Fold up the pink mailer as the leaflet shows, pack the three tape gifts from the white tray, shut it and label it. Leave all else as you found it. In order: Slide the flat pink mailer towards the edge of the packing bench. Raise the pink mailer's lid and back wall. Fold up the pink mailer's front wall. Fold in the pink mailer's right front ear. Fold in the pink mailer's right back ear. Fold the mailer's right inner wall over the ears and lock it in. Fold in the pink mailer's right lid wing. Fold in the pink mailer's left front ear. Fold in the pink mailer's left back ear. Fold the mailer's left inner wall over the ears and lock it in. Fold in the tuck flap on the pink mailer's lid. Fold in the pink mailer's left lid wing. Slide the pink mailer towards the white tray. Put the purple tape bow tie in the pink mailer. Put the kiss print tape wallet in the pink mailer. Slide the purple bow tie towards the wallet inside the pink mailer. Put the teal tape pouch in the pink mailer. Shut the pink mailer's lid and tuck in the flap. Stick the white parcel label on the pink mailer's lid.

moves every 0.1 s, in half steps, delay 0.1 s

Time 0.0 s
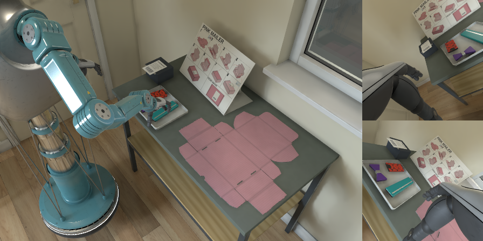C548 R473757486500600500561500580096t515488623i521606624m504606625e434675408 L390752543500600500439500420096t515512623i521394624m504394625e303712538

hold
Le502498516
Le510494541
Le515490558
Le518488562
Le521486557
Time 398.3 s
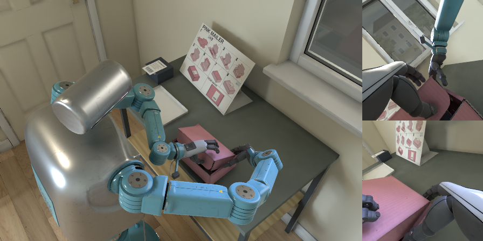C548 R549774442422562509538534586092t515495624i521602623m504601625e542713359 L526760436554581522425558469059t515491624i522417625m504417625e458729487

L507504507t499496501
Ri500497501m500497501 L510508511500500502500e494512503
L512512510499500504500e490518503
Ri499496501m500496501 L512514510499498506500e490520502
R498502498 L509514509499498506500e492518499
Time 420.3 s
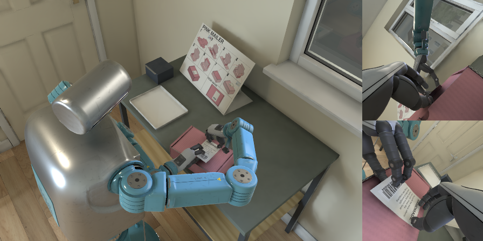C548 R535771461506599512429495570031t517526624i521572625m504572625e542711372 L517769442558557558454582466019t515473625i521439626m504438625e433765465

Rt495493501 Lt500496500
Rt495492501
Rt494492501 Lt500497500
Rt494491501 Lt500498500
Rt494491501
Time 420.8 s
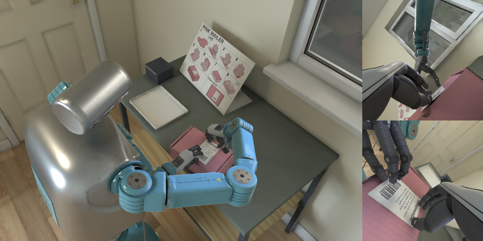C548 R535771461506599512429495570033t515524624i521572625m504572625e542711372 L516769442558557558454582465016t515469625i521439626m504438625e432766464

L504502501
Rt496491500
hold
hold
Rt499494501
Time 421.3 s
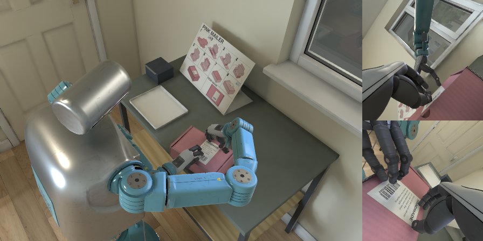C548 R535771462506599513429495570037t512520624i521572625m504572625e542711372 L516769442558557558454582465015t515468625i521439626m504438625e432765464

Rt500496501 L499492506
Rt501497501 L496476513
L490466530
Rt502497501 L482464551
R502504498t502498501 L473468573
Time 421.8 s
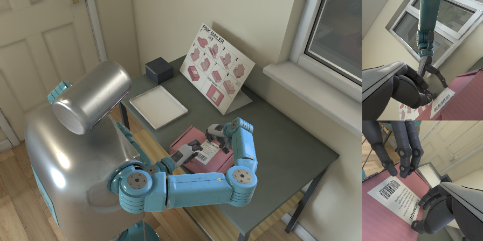C548 R535771461506599513429495570037t513520624i521572625m504572625e542711372 L515764446558557558454582465015t515468625i521439626m504438625e432765467

R501486496t502498501 L465474588e464494582
R488478488500494502500t503498500 L460478595e457490590
R468482475500484500500t502502499 L456480598e447486587
R456498464500484500500t501503499 L456482598e440482584
R459506460500490500500 L458484595e438476580
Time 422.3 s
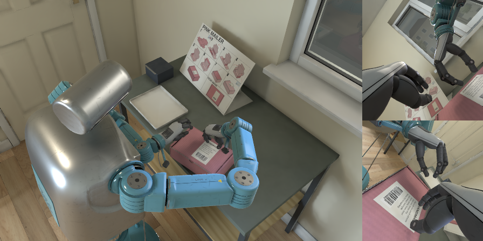C548 R531768458505599513424495565038t515519625i521572625m504572625e543709370 L504757470558557557454582465015t515468625i521439626m504438625e421764488

R470516466 L462486585e440474568
R485522480 L470488567e449476552
R495524493 L480494543
R500516498 L493498519
R500504498t499501500
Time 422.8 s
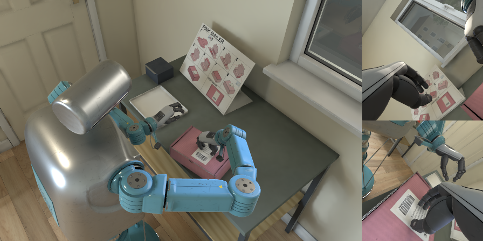C548 R526772452505599513423495563036t516521624i521572625m504572625e543710364 L496754488558557558454582465015t515468625i521439626m504438625e407758504

R497490496
R486480486
R469480466
R465494459e500486460
R477510471 L500500500
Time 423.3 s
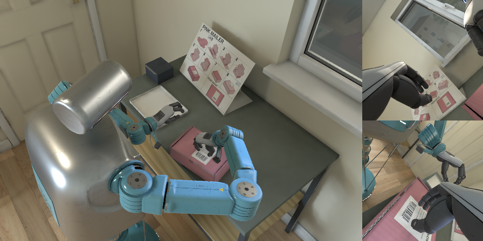C548 R521769447505599513422495563035t515522624i521572625m504572625e543708360 L496754488558557558454582465015t515468625i521439626m504438625e407758504

R490520487
R497526496
R500520500
R502512502
R511512508
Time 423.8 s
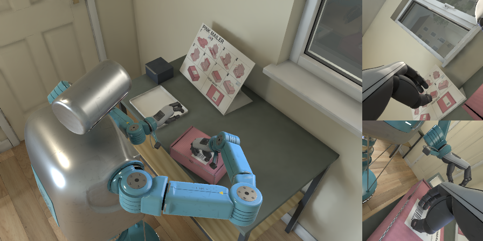C548 R519772444505599513423495563036t515522624i521572625m504572625e543709356 L496754488558557558454582465015t515468625i521439626m504438625e407757504

R521510517
R528510522
R532510523t497498501
R525510518t496497501
R516512510t495496501
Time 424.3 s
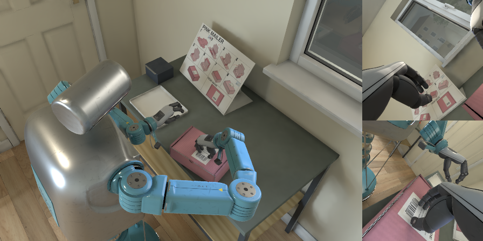C548 R525772449505599512423496563032t518525624i521572625m504572625e543710360 L496754488558557558454582465015t515468625i521439626m504438625e407758504

Rt494495501
Rt493494501
hold
R504500499t494487501i500506500m500505500 L496498511t500505500i500495500m500495500
R506480497t495479500i500512500m500511500 L482492525t500511500i500489500m500490500
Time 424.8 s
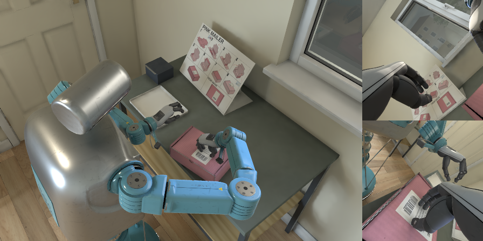C548 R526772449505599512423496563033t515524624i521572625m504572625e543710361 L496754488558557558454582465015t515468625i521438626m504438625e407758504

R511462494t498474499i500516500m500516500e502480490 L472486539t500516500i500484500m500486500
R518456485t502485499i500515500m500515500e503474479 L464480544t500518500i500482500m501485500
R532460473t504495500 L463478548t500518500i500482500m501483500
R549462460 L465480548t500516500i500485500m500484500e449460538
R559460450t502502500 L466482544
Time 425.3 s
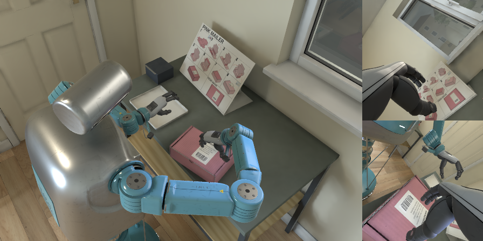C548 R531762445505599513422495563076t514500624i521591625m504591625e543706357 L488749499558557558454582465060t515491625i521415626m504417625e397752512

R565458448 L468484539
R565458448 L478490528m500498500
R563460450 L490496514
R556466455
R543472463e498484484 L500500500
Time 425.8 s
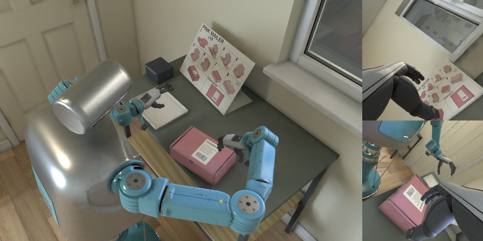C548 R548751431504599513422495563075t515502624i521592625m504592625e542703347 L482747506558557558454582465075t515499625i521408626m504408625e387744518

R527482476
R513492490
hold
hold
hold
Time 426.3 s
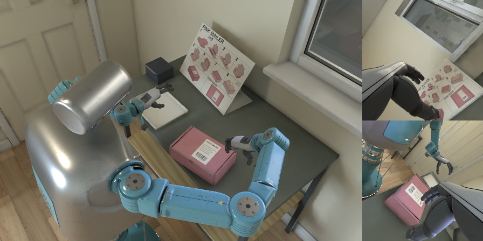C548 R553748427504599513422495563075t515501624i521592625m504592625e542700345 L482746506558557558454582465075t515499625i521408626m504408625e387745518

hold
hold
L498500500
hold
hold
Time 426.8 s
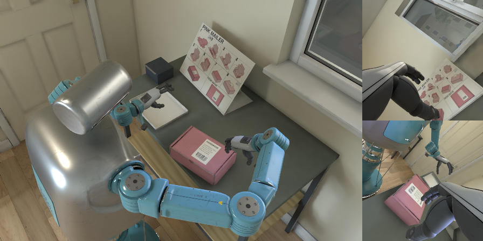C548 R553748427504599513422495563075t515501624i521592625m504592625e542700345 L482746506558557558454582465075t515499625i521408626m504408625e387745518

hold
hold
hold
hold
hold
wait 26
done
